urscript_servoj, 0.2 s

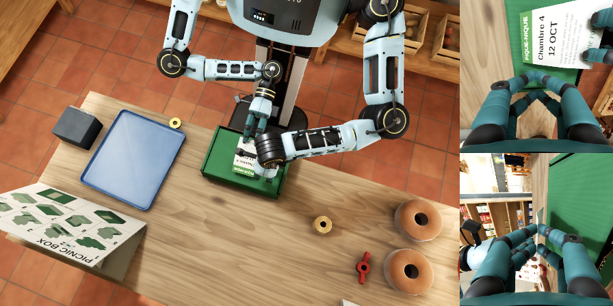R joints 41 15 -102 115 -34 -103 -86, 387 24 1017, 94 3 -34, -34 -1 -94, 0, tips 18 -4 130, 19 7 131, -19 6 130, -19 -6 130. L joints 59 27 -66 94 67 -102 61, 459 97 1013, -9 0 -100, -100 -3 9, 0, tips 18 4 131, 19 -7 131, -19 -4 131, -19 7 131. Torso joints 831. Base. Camera 762 126 1960, -31 -15 -94, -35 94 -3
servoj([0.7094, 0.2603, -1.7853, 2.0148, -0.5855, -1.8040, -1.5051]) # right
rq_move(255) # right
set_thumb([0.018, -0.004, 0.130]) # right
set_index([0.019, 0.007, 0.131]) # right
set_middle([-0.019, 0.006, 0.130]) # right
set_ring([-0.019, -0.006, 0.130]) # right
servoj([1.0284, 0.4792, -1.1510, 1.6357, 1.1730, -1.7785, 1.0562]) # left
rq_move(255) # left
set_thumb([0.018, 0.004, 0.131]) # left
set_index([0.019, -0.007, 0.131]) # left
set_middle([-0.019, -0.004, 0.131]) # left
set_ring([-0.019, 0.007, 0.131]) # left
set_torso([0.831])
set_base([0.000, 0.000, 0.0000])

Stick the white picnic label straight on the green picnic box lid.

servoj([0.7100, 0.2670, -1.7869, 2.0188, -0.5867, -1.8015, -1.5027]) # right
rq_move(254) # right
set_thumb([0.018, 0.006, 0.126]) # right
set_index([0.019, -0.009, 0.122]) # right
set_middle([-0.019, -0.007, 0.123]) # right
set_ring([-0.019, 0.006, 0.124]) # right
servoj([1.0295, 0.4768, -1.1510, 1.6340, 1.1730, -1.7793, 1.0569]) # left
set_thumb([0.018, -0.007, 0.126]) # left
set_index([0.019, 0.010, 0.122]) # left
set_middle([-0.019, 0.011, 0.123]) # left
set_ring([-0.019, -0.009, 0.123]) # left
set_base([0.000, 0.000, -0.0002])
